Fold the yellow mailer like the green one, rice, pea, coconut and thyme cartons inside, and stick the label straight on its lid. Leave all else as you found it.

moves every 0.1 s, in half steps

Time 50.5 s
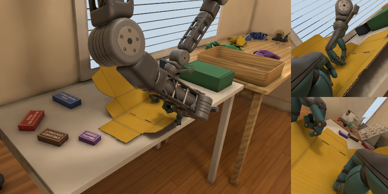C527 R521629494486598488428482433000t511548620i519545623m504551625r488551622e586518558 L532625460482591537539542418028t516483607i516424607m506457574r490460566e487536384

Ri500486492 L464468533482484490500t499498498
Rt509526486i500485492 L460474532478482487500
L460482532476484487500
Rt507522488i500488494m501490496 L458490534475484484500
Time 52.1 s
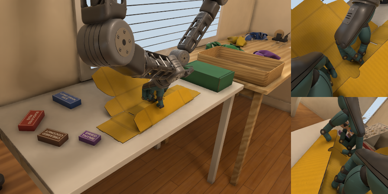C527 R521629494486598488428482433000t512546619i523546624m503551624r488551622e586518558 L515621472499600501562501421026t516481606i516424607m506457574r490460566e482536382

Rt499495501 L545466463518510512500t500501500e502488474
Rt499495501 L546468465516518512500e493490476
L538464467505526505500
Rt499497501 L528460467496530499500t499506504i499494506
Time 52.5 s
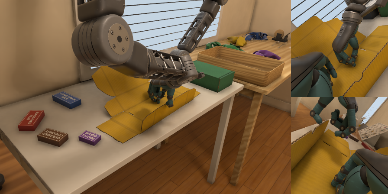C527 R521629494486598488428482433000t512542620i524549625m502551624r488551622e586518558 L524613465494599509549511414027t516482606i516424608m506457574r490460566e481534376

Ri500502501 L515464458493532503500t498511513i499491514
Rt500511496i499494498m500498500 L509472447496530511500t499512514i500493512
Rt502523489i496486493m501494498 L508480436498528520500t500507509i500496507
Rt503528484i496483491m501492496 L504488433501528523500t499502503i500497502
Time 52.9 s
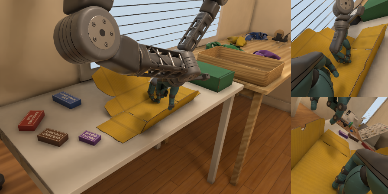C527 R521629494486598488428482433000t510546619i519545623m502551624r488551622e586518558 L525608454486599508528512405045t515495621i515414622m506457574r490460566e475530369

Rt502518490i499489494m501494498 L504492433504528521500
Rt503510495i504496499m501496500 L502496435506530522500t500499500
Rt502502498i505501501m501499501 L503500437506530518500t501500500
R505512503t501494502i506506503m501501503 L503502441507532514500
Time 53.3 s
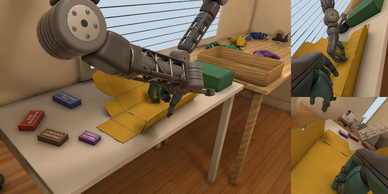C527 R521629494486598488428482433000t511546619i522545624m502551624r488551622e586518558 L525607441475595517505519402045t515494621i515412622m506457574r490460566e470525363

Rt499494501i502506502 L500504445508534510500
Rt499495501 L499506449509536508500e453484492
L496508454506536501500
L491510457505534497500
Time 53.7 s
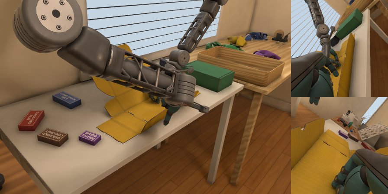C527 R521629494486598488428481433000t511542619i523547625m503550625r488551622e586518558 L525608431477593528478524405045t515494621i515412622m506457574r490460566e460521361

L488510461502534492500
Ri500502501 L485510464501534488500
Ri499502501 L480508469499534484500
Rt499500501m500502502 L480506471498532481500
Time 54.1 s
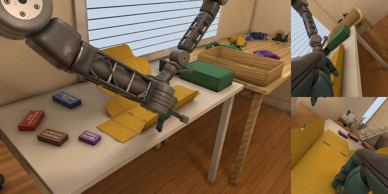C527 R521629494486598488428481433000t511541620i522549625m503550625r488551622e586518558 L522610424493594533457527414045t515494621i515412622m506457574r490460566e448516360

Rt499505499i499497499m500500501 L477504475494530480500
Rt499500501i499500500m500501502 L474502476492530480500
L470500477491528477500
Ri499500500 L472500478491524477500
